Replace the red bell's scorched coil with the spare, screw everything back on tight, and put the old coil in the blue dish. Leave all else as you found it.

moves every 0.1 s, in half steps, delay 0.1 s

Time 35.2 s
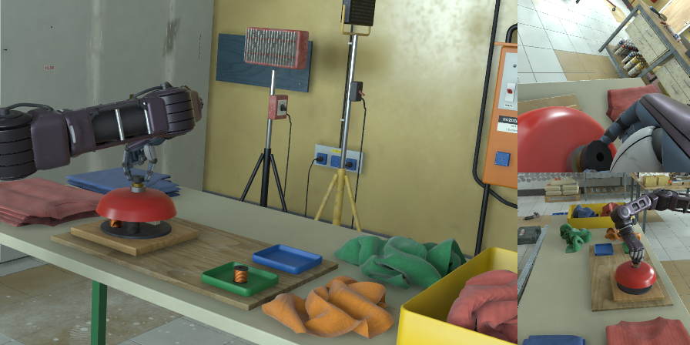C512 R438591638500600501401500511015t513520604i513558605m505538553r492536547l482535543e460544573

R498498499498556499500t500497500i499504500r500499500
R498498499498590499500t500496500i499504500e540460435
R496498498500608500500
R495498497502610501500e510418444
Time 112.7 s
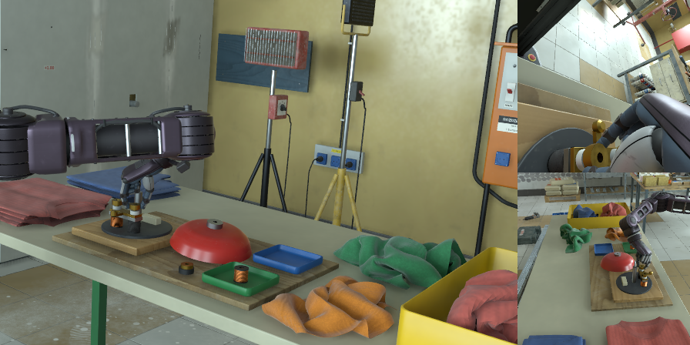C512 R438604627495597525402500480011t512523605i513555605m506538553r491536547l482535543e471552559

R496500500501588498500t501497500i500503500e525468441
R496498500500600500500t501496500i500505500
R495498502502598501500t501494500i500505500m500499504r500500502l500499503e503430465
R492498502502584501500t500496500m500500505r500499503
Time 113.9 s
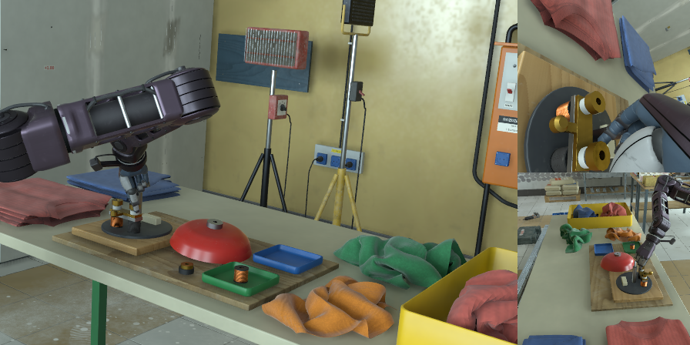C512 R438605626526597505479501598019t513517605i513561606m506536562r491534554l482533549e471534552

R496498507501608498500r500499501e442478582
R498500504501610498500e416448589
R501500503501612498500e394434586
R501498503499612497500e385440579
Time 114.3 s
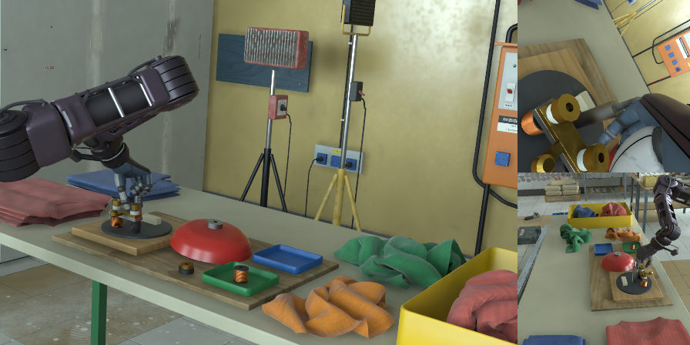C512 R438605627522597487553500585019t513517605i513561606m506536562r491534555l482533550e460531568

R503498504498612499500e389458567
R501496503500606500500e405480553
R499496502501570498500
R498498499501528498500
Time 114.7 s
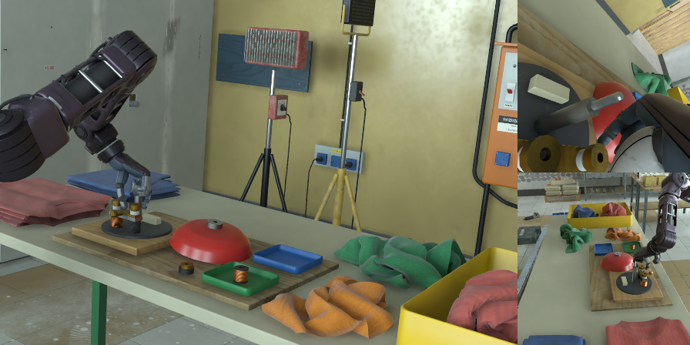C512 R438604627507597475597500525019t513517605i513561606m506536562r491533555l482533550e439522582

hold
R498498499500500500500
hold
R497500501
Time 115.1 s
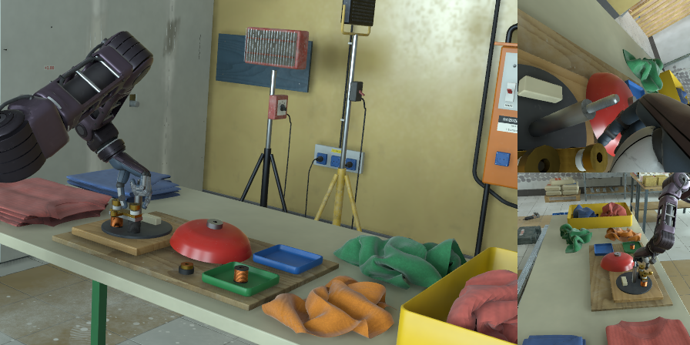C512 R438604627506597475598499520019t513517605i513561606m506536562r491533555l482533550e437523583

hold
hold
R498498499500498500500t500506500i500494500
R498498499500496500500
R498498499500494500500i500494500
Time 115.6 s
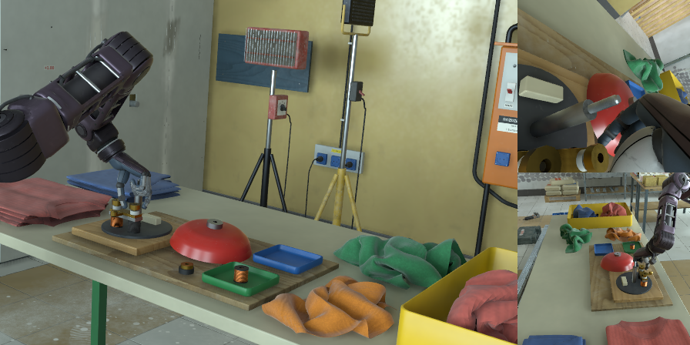C512 R438604627506596474598499521017t513518605i513560606m506536562r491533555l482533550e437523583

R498500499500490500500t500505500i500498500
R498500499500484500500t500504499i500495499
R496500498500472500500t500509497i501489497m500500498r500501498l501500499e504484488
R496498498500438500500t500514496i502484495m500500497r500500497l501500498
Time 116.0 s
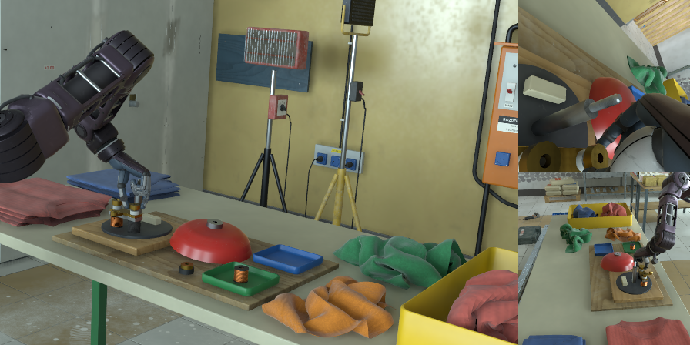C512 R438604627508596475596500528012t513522605i513557606m506536562r491533555l482533550e437522583

R496500495499402502500t501515496i503484495e562490452
R494498494499382502500t501516495i503484495m500500497r500500498l501500498e600512433
R494500494501378503500m500500497r500500498l501500498e622544418
R496500495502380501500r500500498e621564406
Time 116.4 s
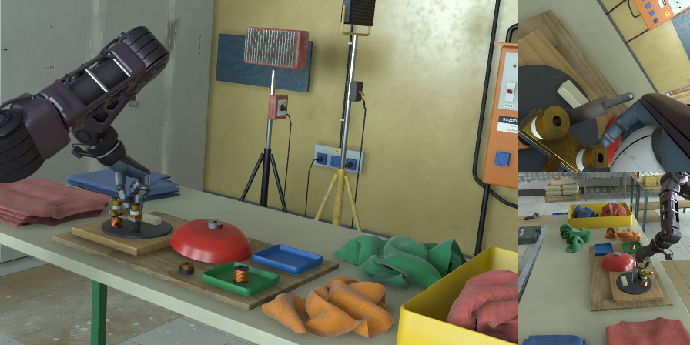C512 R438604627520596483563501578010t513523604i513555606m506536559r491534553l482533548e448520574

R497498494502380501500t500514496m500500497r500500498l500500498e601558402
R499498493500384500500e571542411
R499500493498390499500m500500497r500500498l500500498
R498500495500410500500
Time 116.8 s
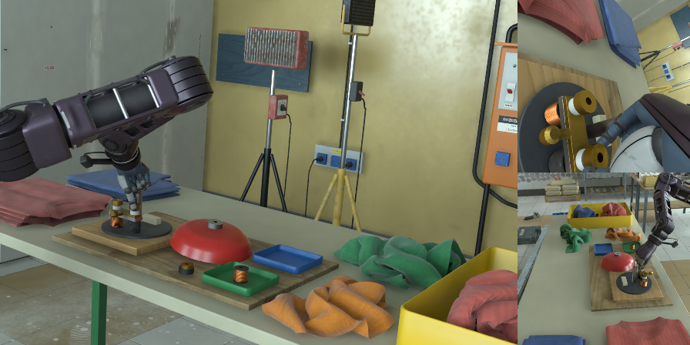C512 R438604627526597504482501598010t513524604i513555606m506536556r492534550l482533546e468531555

R499498497501434503500
R501498498499450502500m500501499r500501498l500501499e498490495
R502498501500454500500
R501500498500452500500
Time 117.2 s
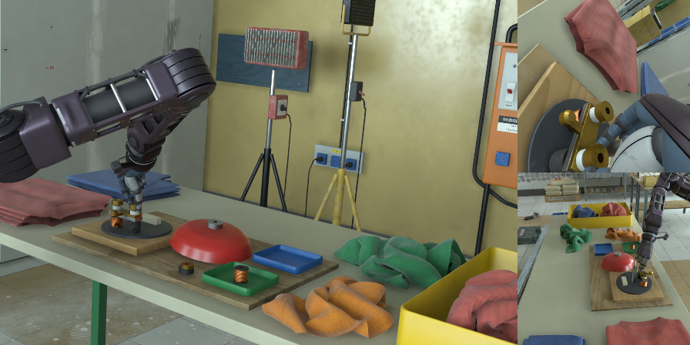C512 R438604627520597516435500576010t513524604i513555606m506537554r492534549l482533544e469527551

R501500498500442500500
R501500498501426498500
R501500498500414500500
R503500499500400500500e488554548
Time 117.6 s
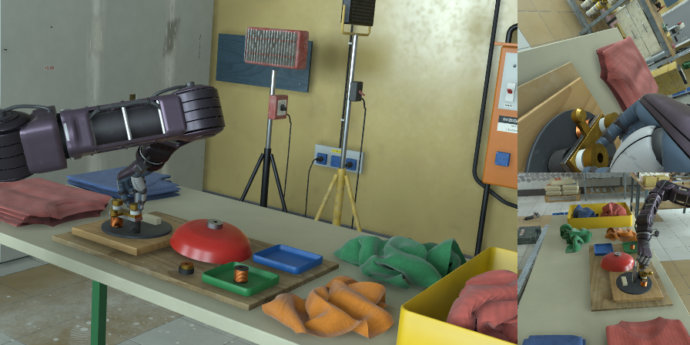C512 R438604627512597523410500544010t513524604i513555606m506537553r492534548l482534544e475543548

R503500499500390500500
R500498500500418500500
R498498499500464500500
R498498499501492498500
